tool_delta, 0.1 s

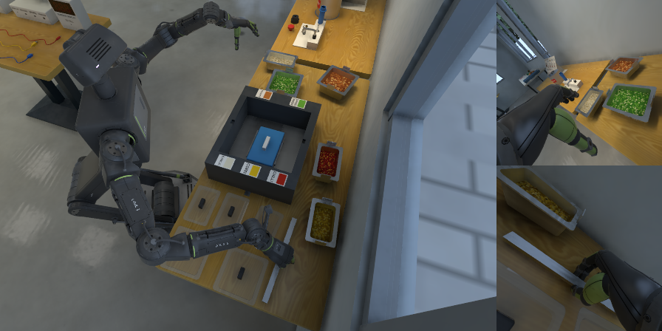R 111 1057 284, 0 100 -1, 93 0 -36, 14, tips 15 33 123, 23 62 125, 5 62 125, -10 42 58, -21 40 53. L -13 807 1214, 27 96 2, -80 24 -55, 96, tips 15 12 123, 21 -106 124, 4 -106 125, -13 -107 122, -28 -104 102. Base. Camera 1065, -1 84 54, 100 1 0

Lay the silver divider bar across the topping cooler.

R500500475500500500486t502523491i498487496m500488495r500500500l500501499 L500500500 B500500500
